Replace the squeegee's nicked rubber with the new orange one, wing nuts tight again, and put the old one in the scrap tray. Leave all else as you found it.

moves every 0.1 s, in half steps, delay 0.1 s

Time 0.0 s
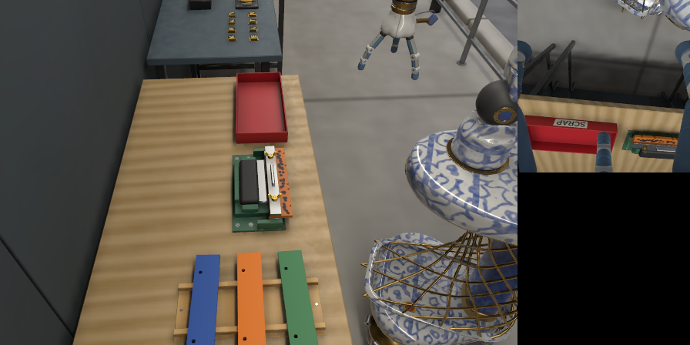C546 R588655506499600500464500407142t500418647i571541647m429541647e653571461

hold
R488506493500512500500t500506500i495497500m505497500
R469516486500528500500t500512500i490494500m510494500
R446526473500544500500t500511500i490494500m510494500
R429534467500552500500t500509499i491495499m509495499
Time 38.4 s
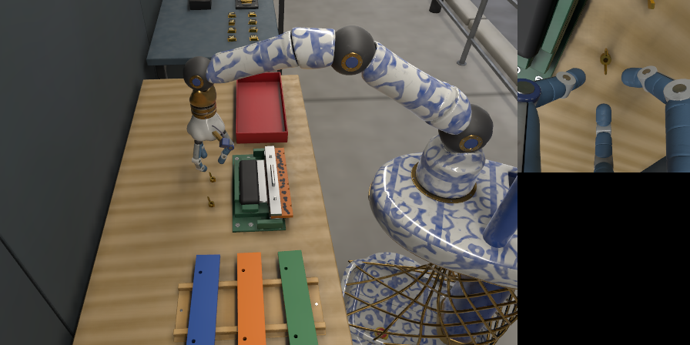C546 R466688447499600496400498493043t500470647i526515646m475515647e545610443

R614464466504502502500
R625488463502502501500
R623500462502502501500
R616502465502502501500
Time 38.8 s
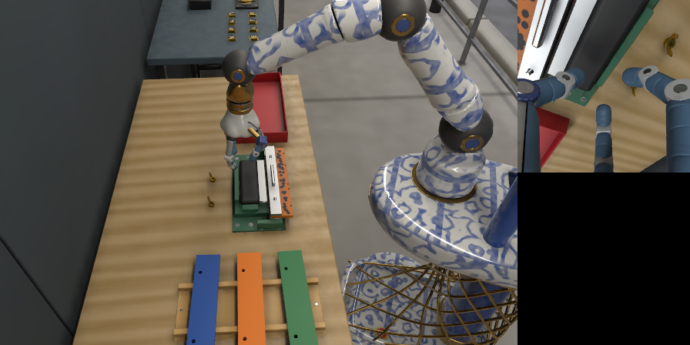C546 R489682441496600498400495495044t500470647i526515646m474515647e564589439

R589502473502502501500
R561502483502502501500
R535502489
R517500493
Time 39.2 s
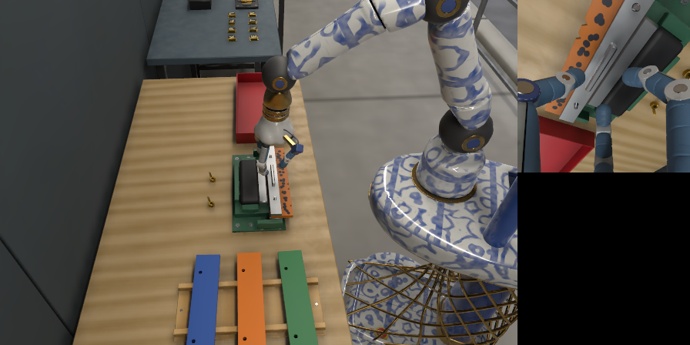C546 R506683436493600499400493496044t500470647i526515646m474515647e579579436

hold
hold
hold
R500522500
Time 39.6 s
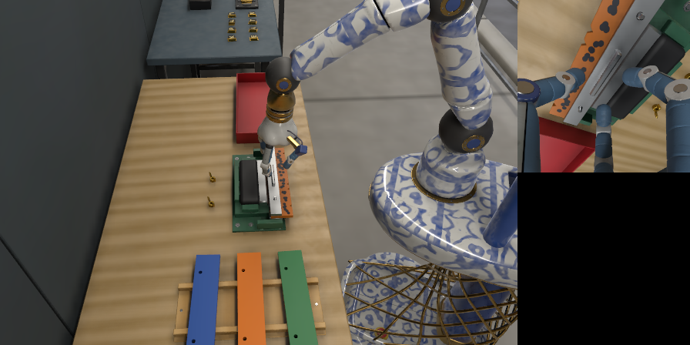C546 R507683435494600499400494496044t500470647i526515646m474515647e581579436

R501542503
R499542502
R500526500
hold
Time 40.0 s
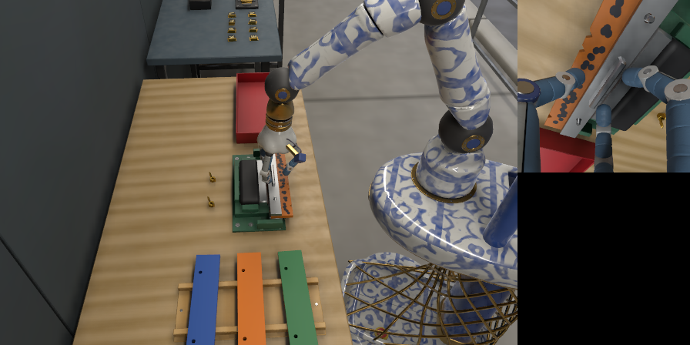C546 R507690435494600499400494496044t500470647i526515646m474515647e578580436

R500504500
hold
hold
Rt500508500i494497500m506497500
Rt500506501
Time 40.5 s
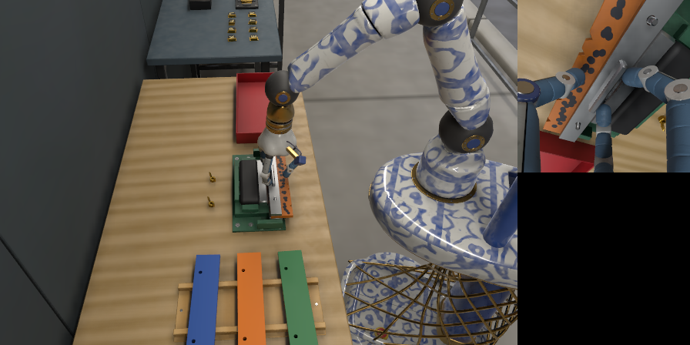C546 R507691435494600499400494496044t500470647i526515646m474515647e577581436

Rt500506501
Rt500507501i495496500m505496500
Rt500507500i495496499m505495499
Rt500509500i495496500m506495499
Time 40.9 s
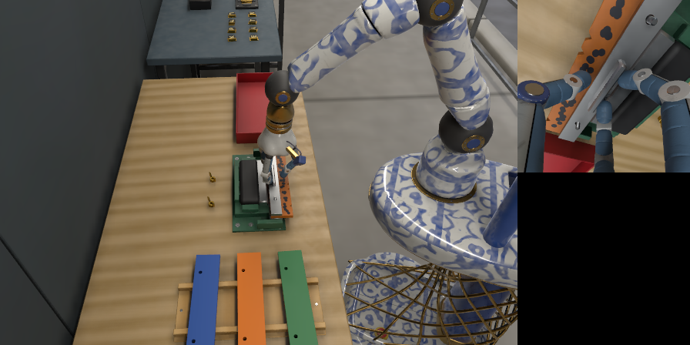C546 R507691435494600499400494496031t500478648i521512647m480512647e577581436

Rt500510498i496496499
Rt500511497i498497499m502497498
Rt500511496i501498499m498498498
Rt500512495i504499499m494500499
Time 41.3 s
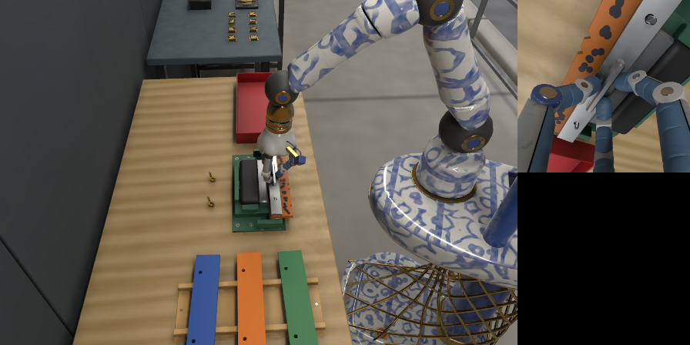C546 R507691435494600499400494496017t500489647i517510647m484510647e577581436

Ri506500499m494500499
R500498500
hold
hold
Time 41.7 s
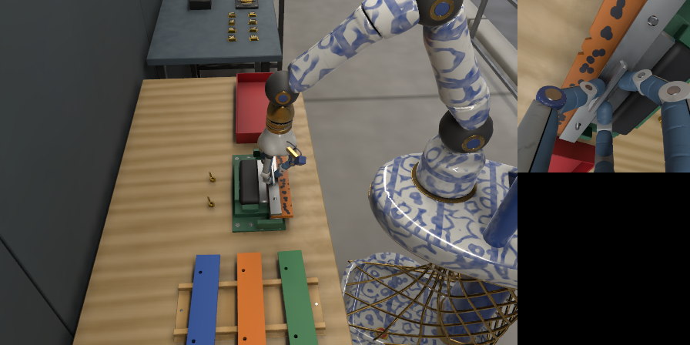C546 R507691435494600499400494496022t500493645i521513646m479513645e577581436

hold
R500496500
hold
hold
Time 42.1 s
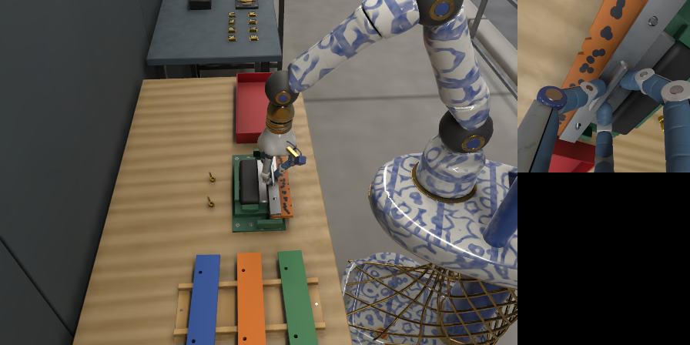C546 R507691435494600499400494496023t500494645i522514646m478514645e577581436

hold
R500490500
R500482500
R500474500
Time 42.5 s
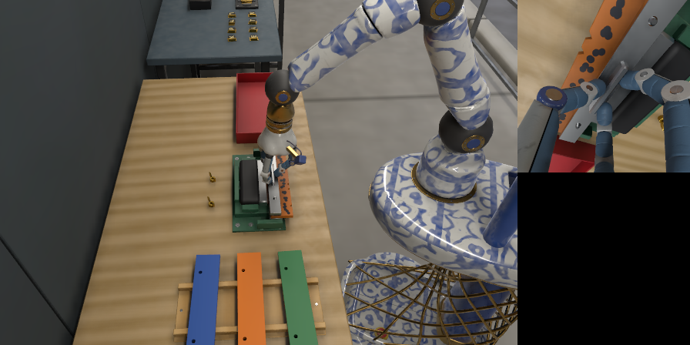C546 R507690435494600499400494496023t500494645i522514646m478514645e577580436

R500470500
R500476500
R500486500
R500494500
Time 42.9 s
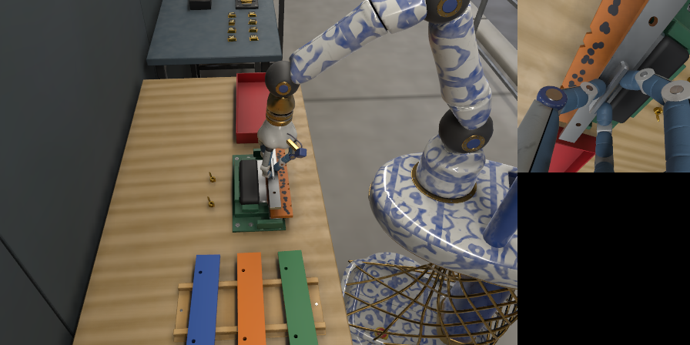C546 R507685435494600499400494496023t500494645i522514646m478514645e580579436

hold
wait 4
R502500501
hold
hold
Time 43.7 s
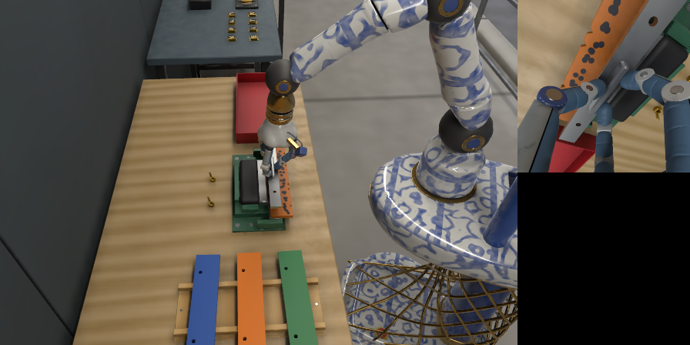C546 R507684435494600499400494496023t500494645i522514646m478514645e580579436

hold
R526500503
R555500503
R588502504
R603514503
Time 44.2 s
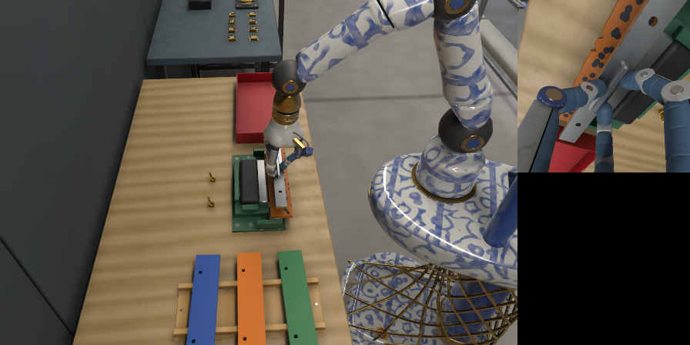C546 R512684436494600499400494496023t500494645i522514646m478514645e584577436

R585546503501500498500
R551572502
R520570501
R506550501501500498500
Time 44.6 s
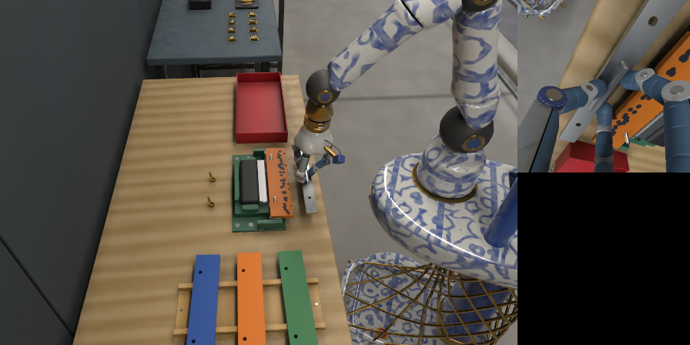C546 R529693437494600500400494496023t500494645i522514646m478514645e592575436

R503528499
R500516500
hold
hold
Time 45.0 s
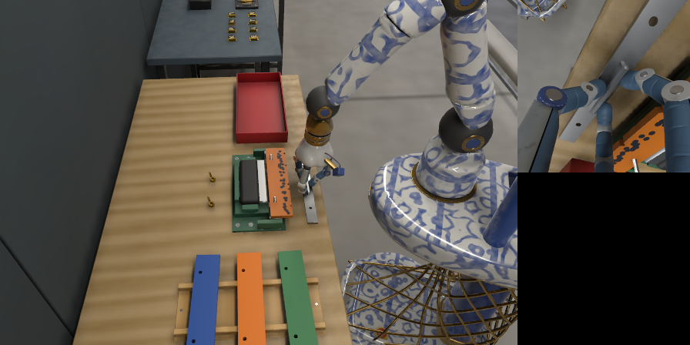C546 R530701437495600500400495496023t500494645i522514646m478514645e586576436

Ri497496501m503496501
Ri497495501m503495501
Rt500494499i508503501m492503501
R500502500i509505502m491504502
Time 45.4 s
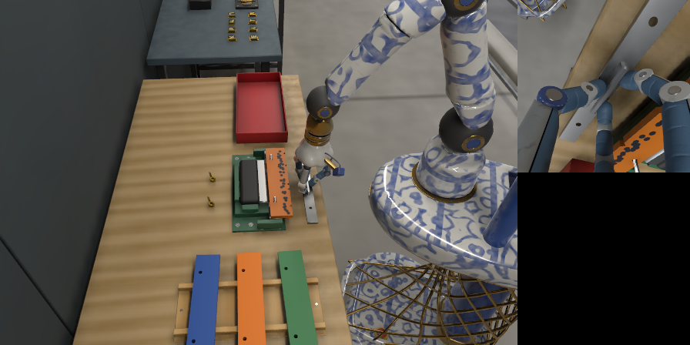C546 R530701437495600500400495496022t500494645i521514647m479514647e586576436

Ri510506502m490506502
Rt500494499i510506502m490507502
Rt500494499i510506502m490507502
Rt500493500i510506502m490506502
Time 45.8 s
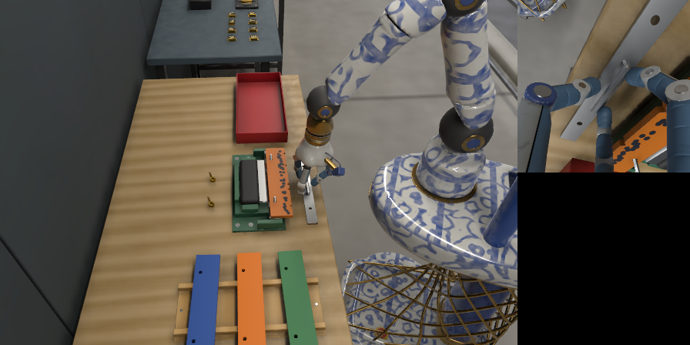C546 R530701437494600500400494496039t500487644i528518648m470519648e587576436

Rt500490501i511506501m490506501
Rt500489502i511506501m489506500
Rt500490502m489506500
Ri511505500m489506499
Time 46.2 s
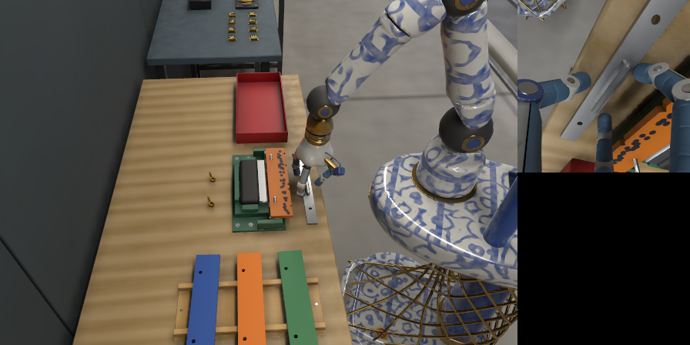C546 R530701437494600500400494496063t500475645i538523649m458526649e587576436

R500500500t500496501i511505500m489506499
Rt500497501i511505500m489505499
Ri511506499m489505498
R500498500i511506498m489506497
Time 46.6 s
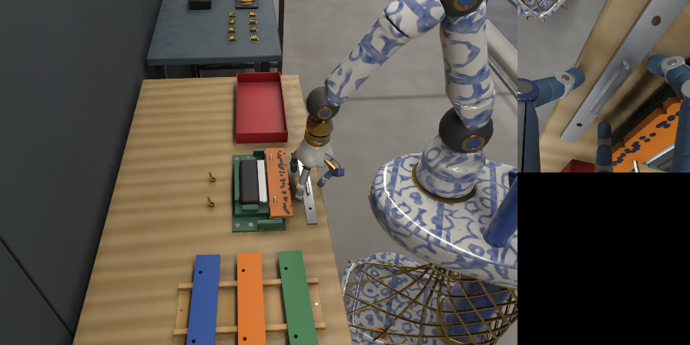C546 R530701437495600500400495496086t500469646i550529649m445533649e586577436

R500488500t500499500i511506498m489506497
R500476500i511506497m489506496
R500464500501500498500i511506497m490506496
R497456501500500496500i510506496m490506495
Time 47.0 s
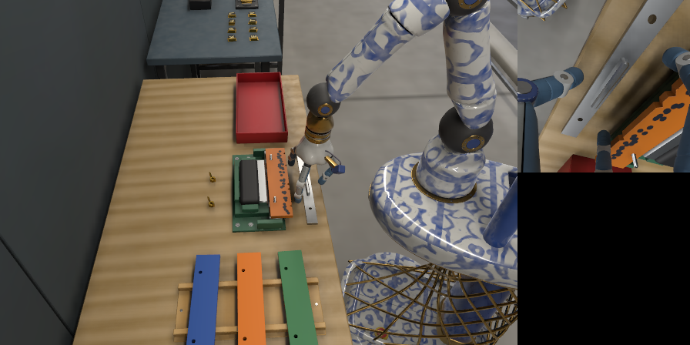C546 R530698437495600500400495496105t500468646i562536646m432539645e588576436

R491454500499500493500i510506496m490506495
R483458498500500491500i510506495m491505495
R469468495500500491500i509505495
R459480492501500489500i507504497m495503498
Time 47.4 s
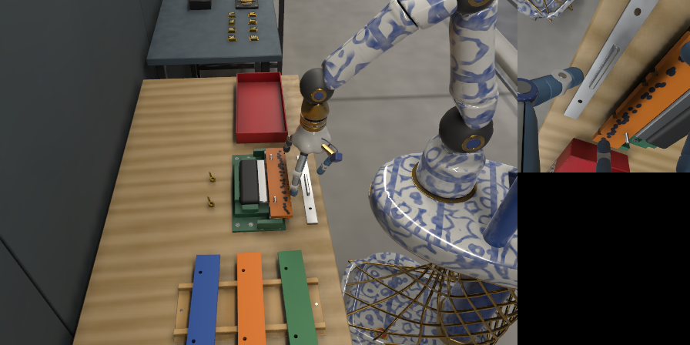C546 R528689436500600500400500496123t500468646i574543642m421546640e591575436

R454492493499500490500t500501499i505503498
R454498493499500490500t500502499m497502499
R455500494499502493500t500503499i503502499m496502498
R461500493501502494500t500503499i503502499m496502498
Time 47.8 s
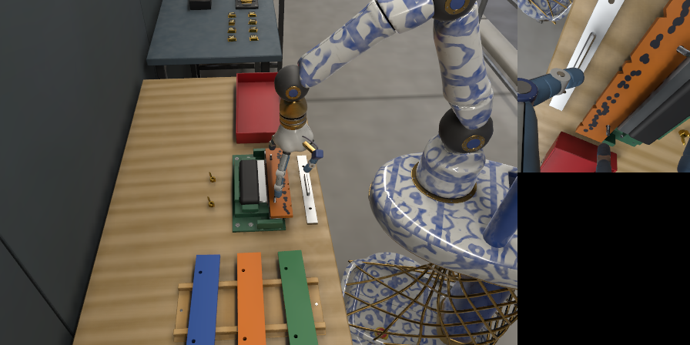C546 R518687435507600500400507496131t500470646i580546639m416548638e582578436

R475500496500500496500t500502499i503502499m496502498
R487500500i504502498m496502497
Rt500501499i504502498m496502497
R498500499i504502498
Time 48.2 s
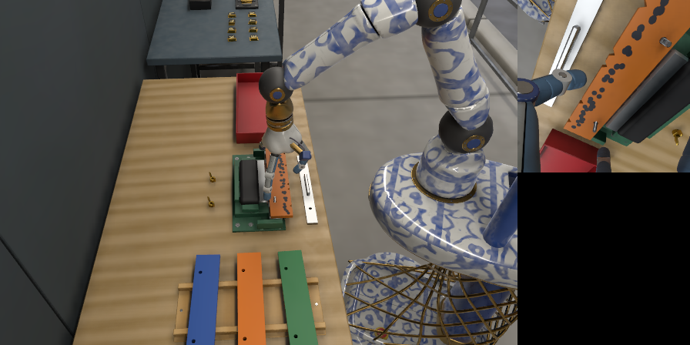C546 R513687434510600500401510496136t500472645i585549637m411551635e576581435

Rt500501499i504502497
Ri504502497m499501499
R501502503t500501499
R501516507
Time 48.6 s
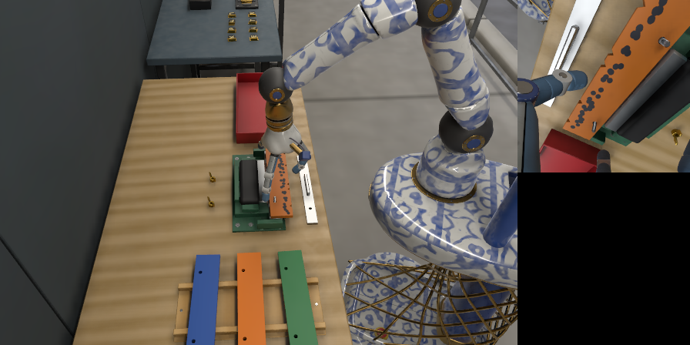C546 R513687434510600500401510496141t500473643i589551634m409552633e576581435

R501534512t500501499
R500542509500502500500
R502536505i501501500e480510494
R504526502e489508492
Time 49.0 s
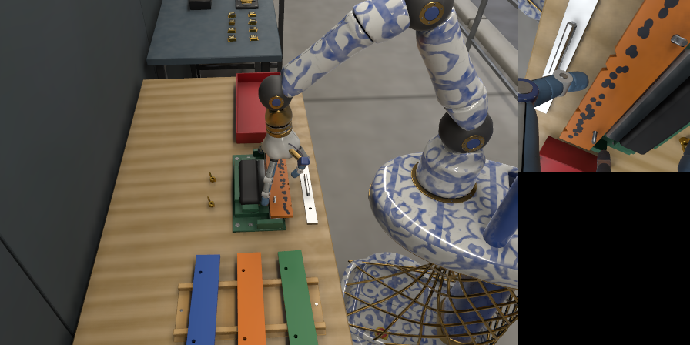C546 R513694436510600500401510497141t500474642i591552633m409553633e573583436

R504516500
R504508502
Ri501501499
R500500500
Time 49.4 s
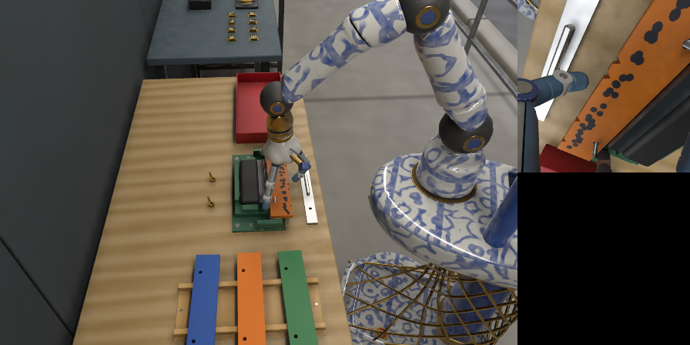C546 R514697436510600500401510497142t500474642i592553633m409553633e572584435

Ri502501498
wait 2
Rt500502503i495497504m505497504
hold
Rt500502503i495497505
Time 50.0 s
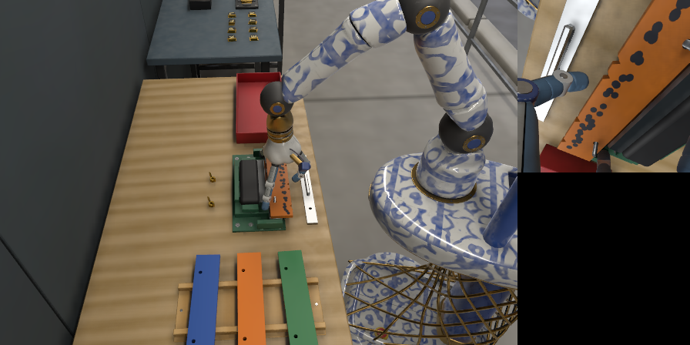C546 R514697436510600500401510497142t500475643i593554632m410552633e572584435

Rt500503502i495497504m503498503
Rt500505501
Rt500507499i499500500
Rt500508499i500499500m503498503
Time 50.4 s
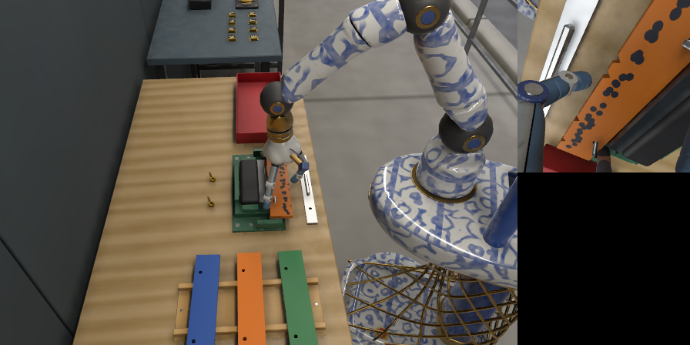C546 R514697436510600500401510497132t500478646i587550637m413550637e572584435

Rt500508498i499499500m504497503
Rt500508498i498499501m505496504
Rt500510496i498498502
Rt500510496i497497503m505495504
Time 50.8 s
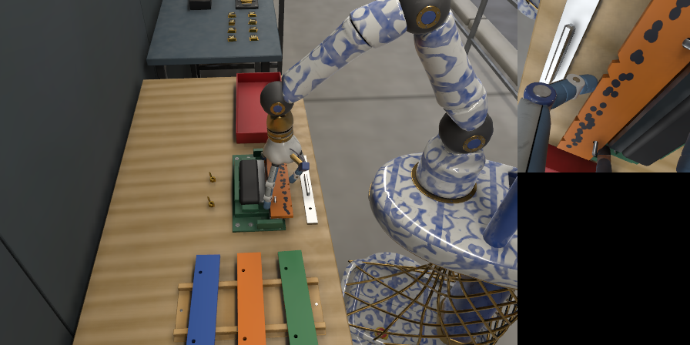C546 R514697436510600500401510497127t500485646i586550637m414550638e572584435

Rt500510496i498496503m504495504
Ri498495503
R500494500t500510496i498493504m503493503
R500486500i496492505m501493503
R500474500
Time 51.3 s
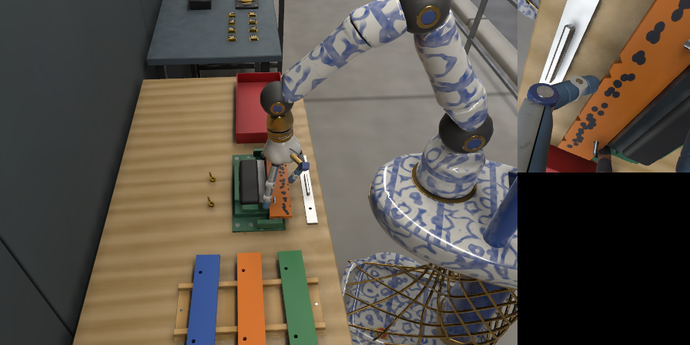C546 R514697436510600500401510497126t500486646i586551637m415550638e572584435

R500464500
R500464500
R500468500
R500478500
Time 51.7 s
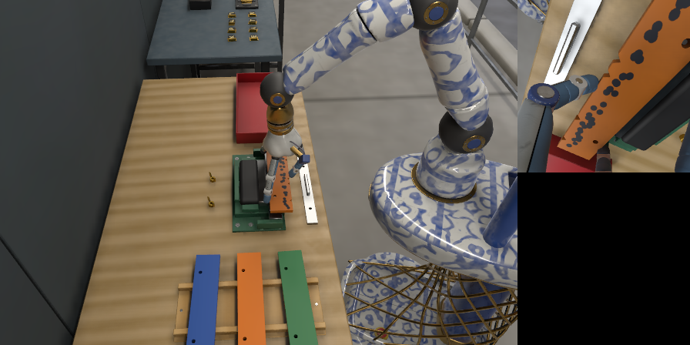C546 R514690436510600500400510497126t500486647i585550638m414549638e575582435

R502488501
hold
R500498500
hold
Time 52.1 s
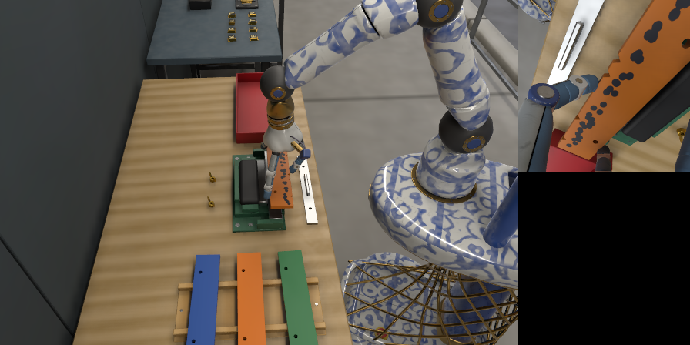C546 R514688436510600500401510497126t500486647i585550638m414549638e577581435

hold
R498498517
R494498537
R490498565
R487500588501500498500
